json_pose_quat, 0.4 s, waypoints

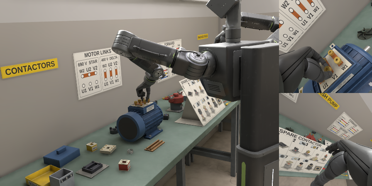R 383 -264 432, 0 0 -100, 100 0 0, 81, tips 13 -10 103, 18 89 104, 3 90 105, -11 90 102, -24 88 86. L 476 217 200, -2 -1 -100, -94 -34 2, 4, tips 13 -28 104, 13 -53 105, 5 -37 60, -8 -34 53, -17 -33 48. Base. Camera -809 971 599, 85 -48 -23, -50 -86 -7
{"right": {"position": [0.383, -0.264, 0.432], "rotation": [0.001, -0.707, -0.707, 0.000], "gripper": 0.081, "thumb": [0.013, -0.010, 0.103], "index": [0.018, 0.089, 0.104], "middle": [0.003, 0.090, 0.105], "ring": [-0.011, 0.090, 0.102], "little": [-0.024, 0.088, 0.086]}, "left": {"position": [0.476, 0.217, 0.200], "rotation": [0.008, 0.819, -0.574, -0.004], "gripper": 0.004, "thumb": [0.013, -0.028, 0.104], "index": [0.013, -0.053, 0.105], "middle": [0.005, -0.037, 0.060], "ring": [-0.008, -0.034, 0.053], "little": [-0.017, -0.033, 0.048]}, "base": [0.000, 0.000, 0.000]}

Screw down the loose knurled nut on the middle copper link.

{"right": {"rotation": [0.000, -0.707, -0.707, 0.001]}, "left": {"position": [0.477, 0.219, 0.200], "rotation": [0.000, 0.442, -0.897, -0.001], "gripper": 0.000, "thumb": [0.014, -0.040, 0.100], "index": [0.015, -0.040, 0.101], "middle": [0.005, -0.037, 0.056], "ring": [-0.008, -0.034, 0.051], "little": [-0.017, -0.033, 0.045]}}
